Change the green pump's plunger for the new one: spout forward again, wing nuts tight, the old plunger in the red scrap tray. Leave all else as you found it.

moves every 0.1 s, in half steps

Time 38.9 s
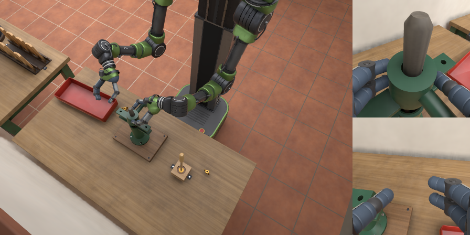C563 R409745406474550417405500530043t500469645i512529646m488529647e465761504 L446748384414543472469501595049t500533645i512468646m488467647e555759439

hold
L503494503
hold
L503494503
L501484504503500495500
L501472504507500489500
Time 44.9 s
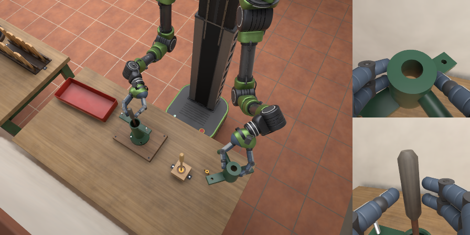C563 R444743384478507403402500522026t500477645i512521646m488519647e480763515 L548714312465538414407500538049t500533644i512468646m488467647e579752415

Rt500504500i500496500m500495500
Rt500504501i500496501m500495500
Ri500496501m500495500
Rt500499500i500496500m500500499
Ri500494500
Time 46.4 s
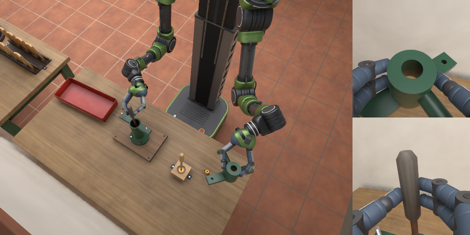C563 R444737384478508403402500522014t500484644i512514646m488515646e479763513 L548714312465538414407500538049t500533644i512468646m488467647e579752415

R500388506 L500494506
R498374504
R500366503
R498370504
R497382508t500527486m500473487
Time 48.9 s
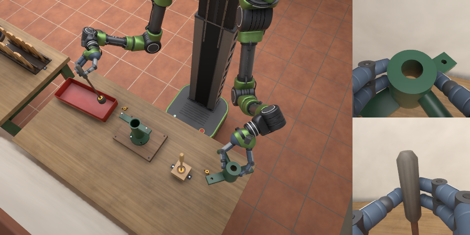C563 R383730432473504404405516527013t500484644i512514646m488515646e459760512 L547713312465538414407500538049t500533644i512468646m488467647e579752415

R470548526499500498500 Lt500469490
R485524516
hold
Rt500526488m500471485
R503498503502502499500
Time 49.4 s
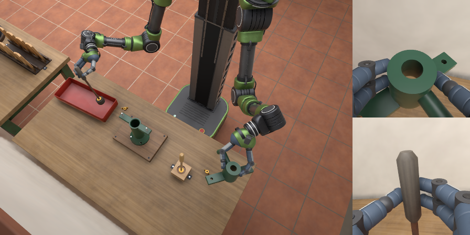C563 R379736435474503404405517527013t500484644i512514646m488514646e458760513 L547713312465538414407500538049t500533644i512468646m488467647e579752415

hold
hold
hold
R494514505499504496500
R487532509498510491500
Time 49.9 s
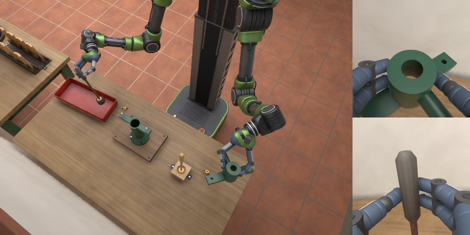C563 R379737435472504404406517528013t500483644i512513646m488514646e459760513 L547714312465538414407500538049t500533644i512468646m488467647e579752415

R478560514499520483500
R469580519499528477500
R464588520498534473500
R461582522498536470500
R461564522498536470500
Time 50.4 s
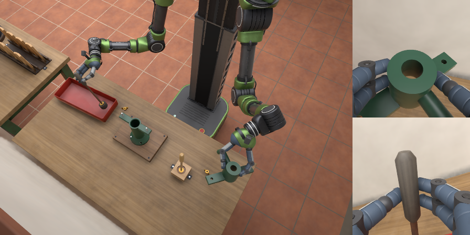C563 R372753439455509411417533545013t500483644i512513646m488514646e466762515 L547713312465538414407500538049t500533644i512468646m488467647e579752415

R461546525501534470500
R463532524502534469500
R463524524504534468500
R464520523504534468500
R464520520504532468500
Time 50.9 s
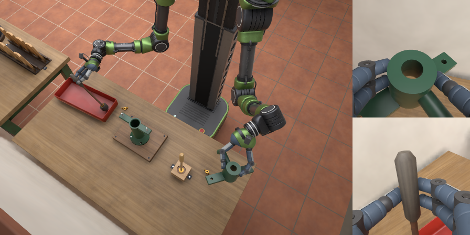C563 R363762443438523425441548564013t500483644i512513646m488514646e471763516 L547714312465538414407500538049t500533644i512468646m488467647e579752415

R464522520505530466500
R466524519507530465500
R466526519509530464500
R467526520509530464500i500478489m500472484
R469528519510528465500
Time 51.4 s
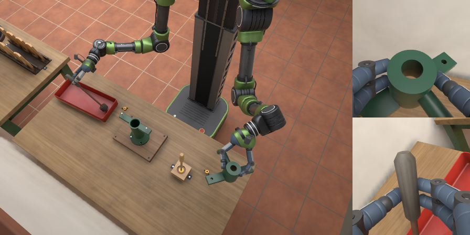C563 R355768447431544442470556577013t500483645i512512646m488514646e471763515 L547714312465538414407500538049t500533644i512468646m488467647e579752415

R470530518511526464500
R470532515511524464500
R472536516513524463500
R472536516514524461500
R473538515514522461500
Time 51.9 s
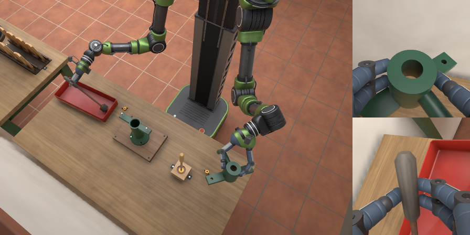C563 R348776451437566460500552585013t500483645i512512646m488513646e465762513 L547714312465538414407500538049t500533644i512468646m488467647e579752415

R474538512514520461500
R476542512516518460500
R476540512519518460500
R478542511519516460500
R481544508519516460500
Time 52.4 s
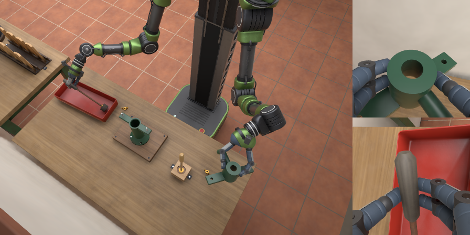C563 R343786453455586477526537589013t500483645i512512646m488513645e454759509 L547713312465538414407500538049t500533644i512468646m488467647e579752415

R482546507519514460500
R484546509519512460500
R485546507519510460500
R485548507520508459500
R488552505517506459500
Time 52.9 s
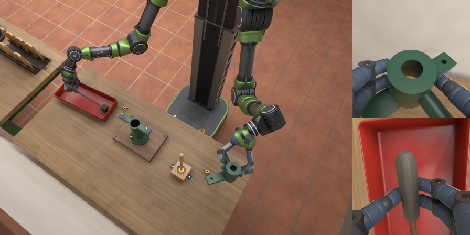C563 R340797455482598493542514590013t500483645i512512646m488513645e439752503 L547713312465538414407500538049t500533644i512468646m488467647e579752415

R490558506510504460500
R494562505502504462500
R495556507497502469500
R497544505493500477500
R500524503
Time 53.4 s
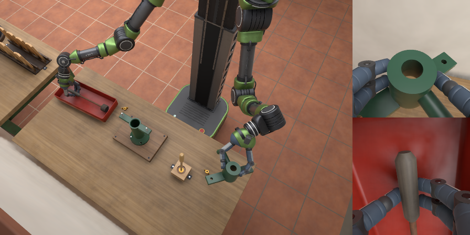C563 R339810455509600496546500589013t500483645i512512646m488513645e424741500 L547713312465538414407500538049t500533644i512468646m488467647e579752415

hold
hold
hold
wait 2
R501498502
hold
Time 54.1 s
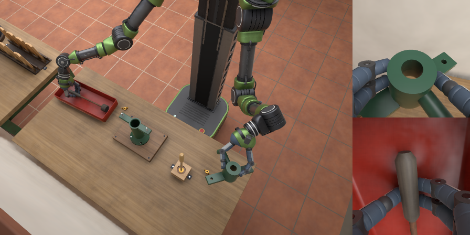C563 R339812455510599495546500589013t500483645i512512646m488513645e422740500 L547713312465538414407500538049t500533644i512468646m488467647e579752415

hold
R501500502t500515494i500489495m500485493
R501502502t500501500i500499500m500499500
Rt500499500i500501500m500501500
Rt500498500i500502500m500502500
Rt500497500i500504500m500503500
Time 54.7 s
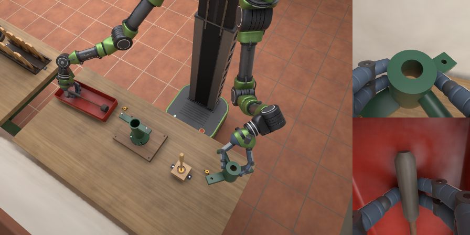C563 R339812455510599495546500589018t500480645i512514646m488515646e422740499 L547713312465538414407500538049t500533644i512468646m488467647e579752415

R503494503t500493499i500511500m500510500
R503476503t500488499i500517500m500513500
R503456503t500491500m500511501
R501434502t500496501i500507501
R502422499t500500501i500501501
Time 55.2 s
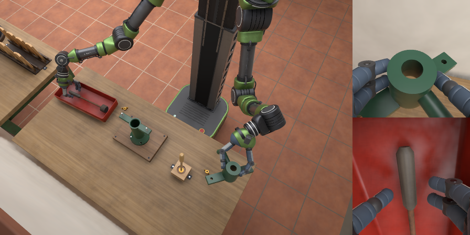C563 R339806455510599495546500589043t500469645i512530646m488528647e423741500 L547713312465538414407500538049t500533644i512468646m488467647e579752415

R507424489498496501500
R513434476498490504500t500501500
R521454453498482510500 Lt500469491i500527491m500529490
R528470431495474515500
R535480412493466519500
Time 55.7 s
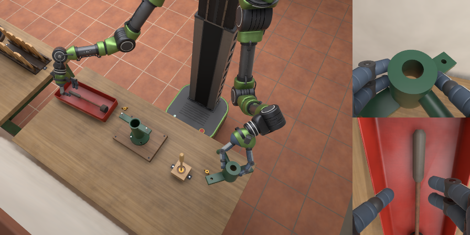C563 R341794448506600494537503593042t500470646i512529647m488528647e426742498 L547713312465538414407500538049t500534645i512469646m488468646e579752415

R540484402491462521500
R546484397490460522500
R552484398490460522500 Lt500467489i500525492
R555482398488460523500
R558480398488462523500
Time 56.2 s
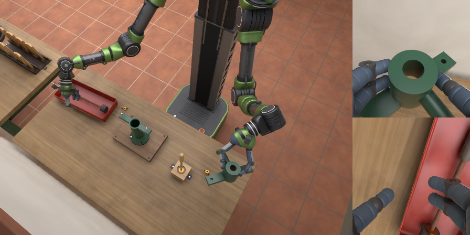C563 R351790425492599487507513599042t500470646i512529647m488528647e432745491 L547713312465538414407500538049t500534645i512469645m488468646e579752415

R562480400488462523500
R566480402487462522500
R569478402485462523500
R573478404485462523500
R580476406484462524500
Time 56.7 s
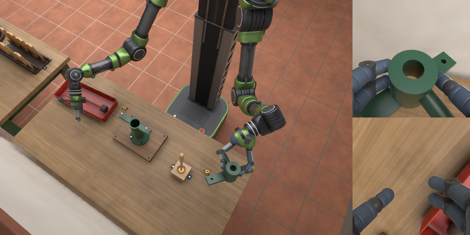C563 R364786402480595474476521595042t500470646i512529647m488528647e440747486 L547714312465538414407500538049t500534645i512469645m488468646e579752415

R584474407483464523500
R588472409483464523500
R591472412483464523500
R596472415481464524500
R600472420480464523500
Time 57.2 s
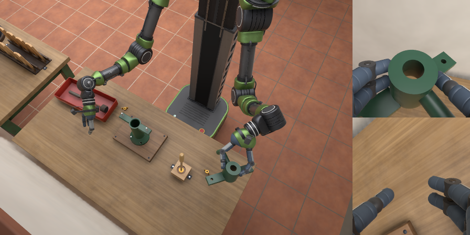C563 R383780381473586457448524582042t500470646i512529647m488528647e448749482 L547714312465538414407500538049t500534645i512469645m488468646e579752415

R604470425480466523500
R605470429478466521500
R608468432478466521500
R610470438478466521500
R614468442477468519500
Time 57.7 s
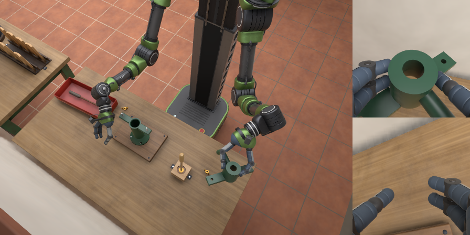C563 R406774364473574438425524561042t500470646i512529647m488528647e456752481 L548714312465538414407500538049t500534645i512469645m488468646e579752415

R615468447477468519500
R619466451476470518500
R618466457474470519500
R621468463474470519500
R622466467474470519500
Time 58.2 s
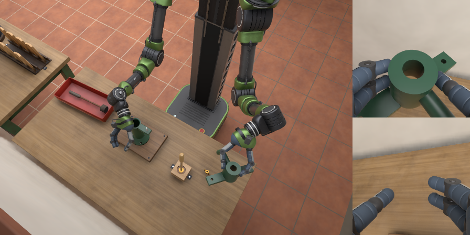C563 R432767352479557421410520538042t500470646i512529647m488528647e464754481 L548714312465538414407500538049t500534645i512469645m488468646e579752415

R624466473475472516500
R625466480473472515500
R626464484473474515500
R627464492472474513500
R628464496472474513500
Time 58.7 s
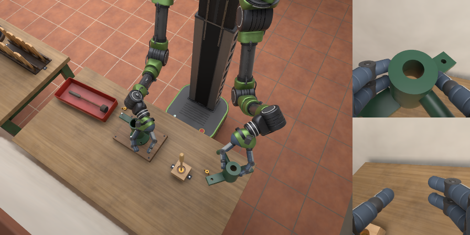C563 R460759346490539408402513516042t500470646i512529647m488528647e471756483 L548714312465538414407500538049t500534645i512469645m488468646e579752415

R628464502472474513500
R627462507472474513500
R625464514471476512500
R618464515472478511500
R608470513474480509500
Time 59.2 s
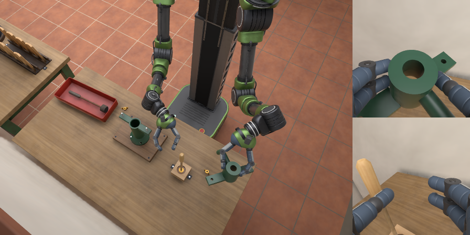C563 R487751347505519402400505496042t500470646i512529647m488528647e478757486 L548714312465538414407500538049t500534645i512469645m488468646e579752415

R588482501480484507500
R564496485485488505500
R538508465491492502500
R521518451
R510522447
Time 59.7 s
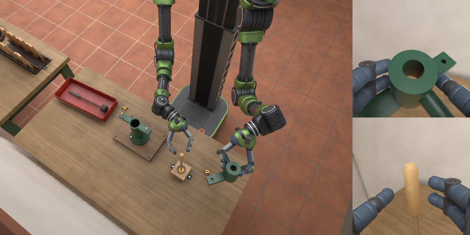C563 R501751342513509401401500487042t500470646i512529647m488528647e480756481 L548714312465538414407500538049t500534645i512469645m488468646e579752415

R508520454
R505512472
hold
hold
hold
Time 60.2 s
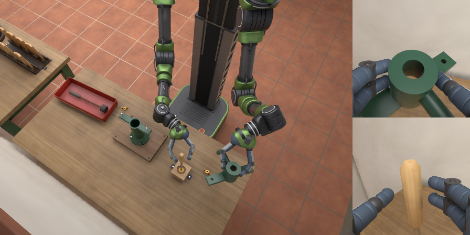C563 R502754335513509401401500487042t500470646i512529647m488528647e480753475 L548714312465538414407500538049t500534645i512469645m488468646e579752415

hold
hold
R500498503
R498496507t500505500i500494500m500495500
R496494511498500501500
R496494514t500505500i500494500m500495500
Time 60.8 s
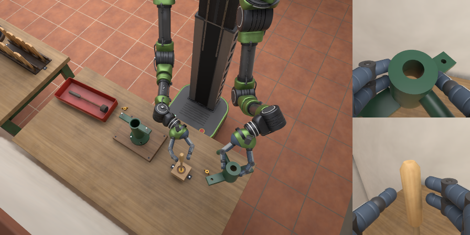C563 R502754336513509401401500487034t500474646i512525647m488525647e480753475 L548714312465538414407500538049t500534645i512469645m488468646e579752415

R496496511t500505500i500494500m500495500
Rt500505500i500494500m500495500
Rt500505500i500494500m500495500
Rt500505500i500494500m500495500
Rt500505500i500494500m500495500
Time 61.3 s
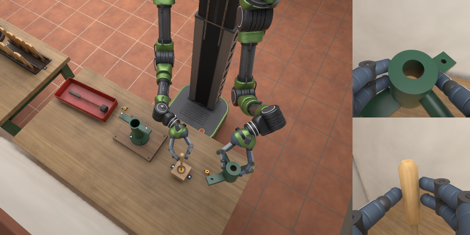C563 R502754336513509401401500487020t500481646i512517647m488518647e480753476 L548714312465538414407500538049t500534645i512469645m488468646e579752415

Rt500505500i500494500m500495500
Rt500500499i500499499m500498500
Rt500512495i500490496m500491497
Rt500524488i500481491m500482492
Rt500532482i500474487m500476488
Rt500530483m500476488
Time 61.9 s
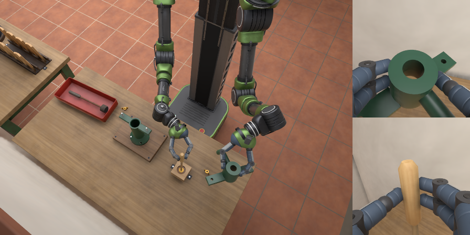C563 R502754336513509401401500487015t500484644i512515647m488515647e480753476 L548714312465538414407500538049t500534645i512469645m488468646e579752415

Rt500529484
hold
R498488504
R498476504
R498452504
R501426504
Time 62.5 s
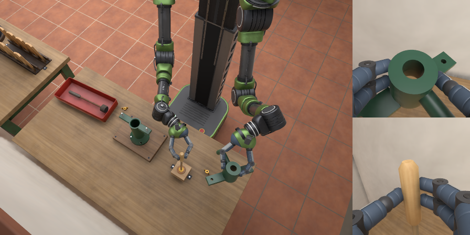C563 R502751336513509401401500487014t500484644i512515647m488515646e480753476 L548714312465538414407500538049t500534645i512469645m488468646e579752415

R498402507
R492388512
R475386524
R457390539 Li500524493
R439396552
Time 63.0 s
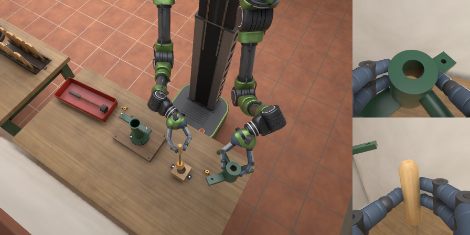C563 R498729339513509401401500487014t500484644i512515647m488515646e479752474 L548714312465538414407500538049t500534645i512469645m488468646e579752415

R430398560
R425398564
R427398565
R425398566
R425400566t500528485i500474487
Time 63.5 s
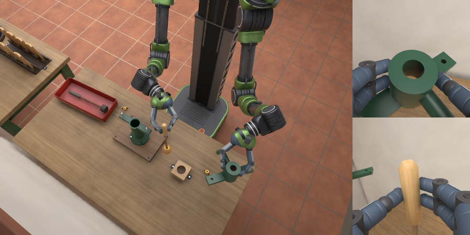C563 R483707352513509401401500487014t500484644i512515647m488515646e473752474 L547714312465538414407500538049t500534645i512469645m488468646e579752415

R419410569
R410426577
R403450583
R397472588
R396488591
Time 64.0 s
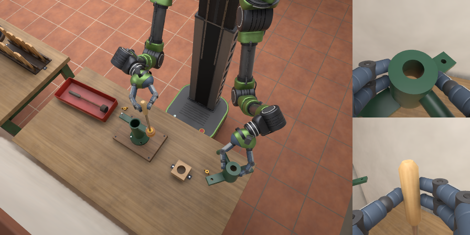C563 R464693368513509401401500487014t500484644i512515647m488515646e463751475 L547714312465538414408500538049t500534645i512469645m488468646e579752415

R396496591m500475487
R407502582
R424510565
R448522544
R471534527
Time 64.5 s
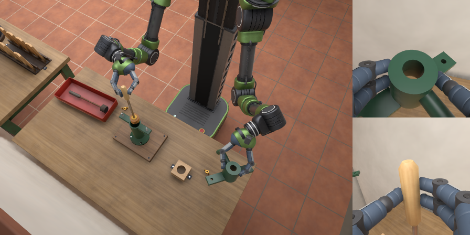C563 R445694383513509401401500487014t500484644i512515647m488515646e456753483 L547714312465538414407500538049t500534645i512469645m488468646e579752415

R489536515
R497522508
hold
hold
hold
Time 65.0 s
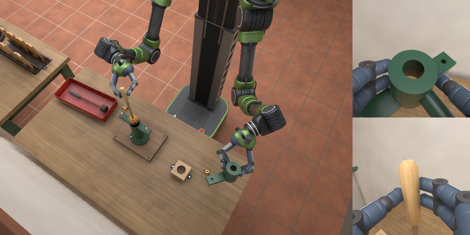C563 R444699385513509401401500487014t500484644i512515646m488515646e457755487 L548714312465538414407500538049t500534645i512469645m488468646e579752415

hold
hold
R498496507
hold
Rt500527486
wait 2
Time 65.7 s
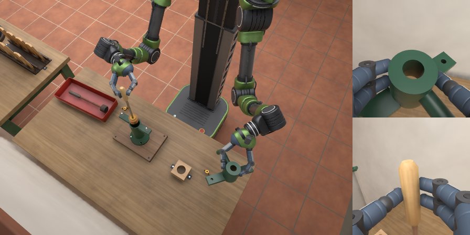C563 R444699385513509401401500487014t500484644i512515646m488515646e457755487 L547714312465538414407500538049t500534645i512469645m488468646e579752415

R498510504
R497524503
R497536503
R498542504
R500548506
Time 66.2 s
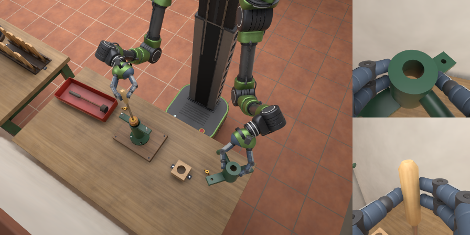C563 R443705385513509401401500487014t500484644i512515646m488515646e459756489 L547714312465538414407500538049t500534645i512469645m488468646e579752415

R500558506
R500580506
R498600504
R498614504
R500614506
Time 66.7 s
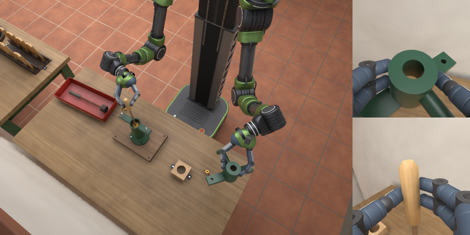C563 R443723385513508401401500487014t500484644i512515646m488515646e465759497 L548714312465538414407500538049t500534645i512469645m488468646e579752415

R500596506
R500574506
R501550504
R501536504
R501520504
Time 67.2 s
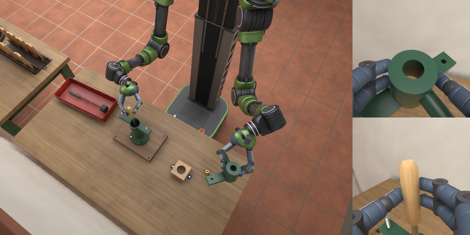C563 R443739385513508401401500487014t500484644i512515646m488515646e470761503 L547714312465538414407500538049t500534645i512469645m488468646e579752415

hold
hold
hold
R498498504t500514495i500486495m500487495 L479494510502504499500
Rt500499500i500499500m500499500 L458494515502508499500
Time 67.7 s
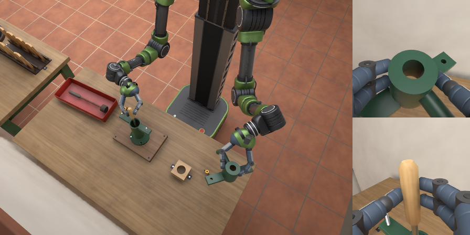C563 R443740385513509401401500487015t500483644i512515647m488515646e470761503 L546714312464539415408500539049t500534645i512469645m488468646e578752415

Rt500499500i500501500m500501500 L424494525504516499500
Rt500498500i500503500m500503500 L397492533504520499500
R498496504t500498500i500504500m500504500 L381492539504524499500
R498496507t500492500i500510500m500509500 L375492544504526499500
R497496524t500484500i500515500m500515500 L374492550504528499500
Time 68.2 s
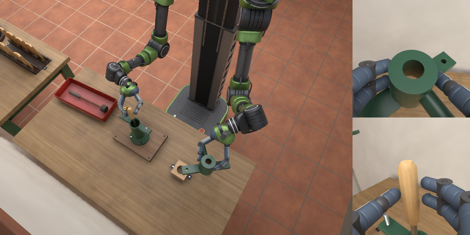C563 R443740385513509401401500487029t500476645i512522647m488522647e470761503 L523714319452542423415500553049t500534645i512469645m488468646e572752414

R494496545t500487501 L375492554506528498500
R489498567503504497500t500493501 L379494559505528496500
R482500578508508494500 L381494564505528496500
R477504575517514489500 L385494569505528496500
R471508564521518485500 L386494573506528498500
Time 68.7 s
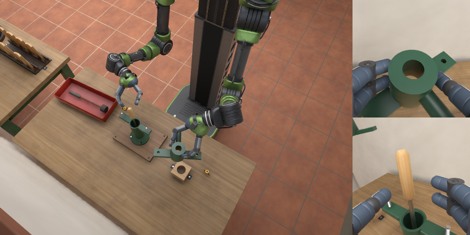C563 R440741399508514401400505493050t500466646i512533647m488533647e474763510 L496713332439546436428500569049t500534645i512469645m488468646e562750413

R466512558527522482500 L389494576506528498500
R464516557530526480500 L392494579505528496500
R463516558532528478500 L397494585505528496500
R463516558532528478500 L401494590505528496500
R463514558532528478500 L405494595503528497500
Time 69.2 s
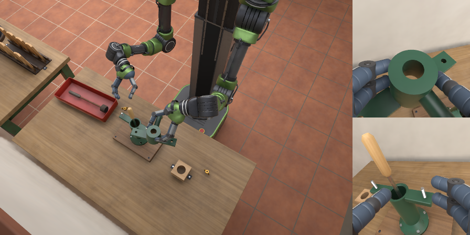C563 R431745411493536407403519515050t500466646i512533647m488533647e479763515 L473714350428550451444500583049t500534645i512469645m488468646e552749414

R463516558532528478500 L407492598503528497500
R466522553532528478500 L411494602503526495500
R469526547533528480500 L415494604503526495500
R473532539533528480500 L419494606503526495500
R479538534533528480500 L427494602505526496500
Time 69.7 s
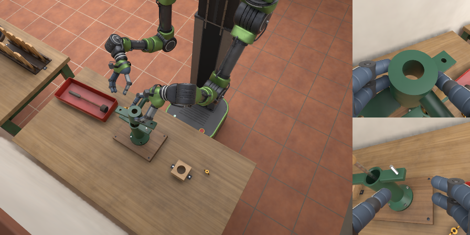C563 R424751421483559421413528540050t500466646i512533647m488533647e480763517 L453714372422554467461500592049t500534645i512469645m488468646e542748418

R484546527532528478500 L439498589503524497500
R488552520532528478500 L455506567503518497500
R493558514533528480500 L474522543502512499500
R495562510533528480500 L490540522
R497564508531528481500 L499562508
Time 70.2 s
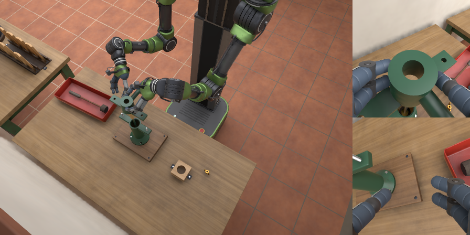C563 R421764425480579442428528564050t500466646i512533647m488533647e481763517 L445719384420555476471499596049t500534645i512469645m488468646e538748423

R497564508530528480500 L503576503
R495564507532528478500 L504590502
R495566507532528478500 L505596503
R494566508533528480500 L505590503
R494566508533528480500 L504576502
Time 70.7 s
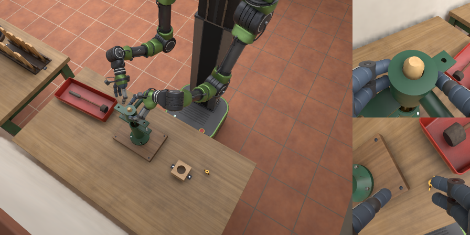C563 R419779427484593467448521583050t500466646i512533647m488533647e479763515 L445739384420555476471499596049t500534645i512469645m488468646e546754431

R494564508533528480500 L504558502
R495564507533528480500 L504542502
R495564507530526480500 L504524502
R494564508530526480500
R495564507525522484500
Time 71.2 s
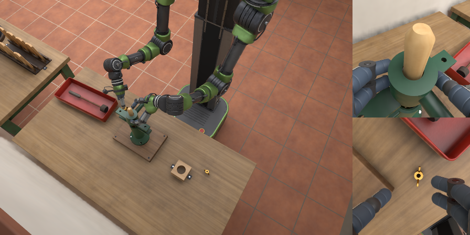C563 R418794429495600492469506595050t500466646i512533647m488533647e474763510 L445747384420555476471499596049t500534645i512470645m488468646e550756434

R497564505521518487500
R500562506513512491500
R501556504
R503538503
hold
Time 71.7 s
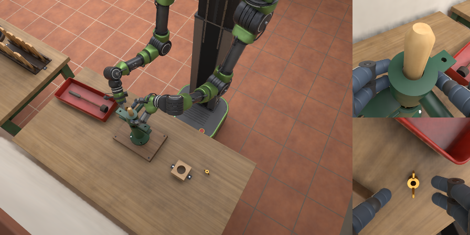C563 R417806430501600500475500597050t500466646i512533647m488533647e473762508 L445747384420555476471499596049t500534645i512470645m488468646e550756434

hold
hold
R501498502
hold
hold
R503498500 L504494502
R504498499 L506494500
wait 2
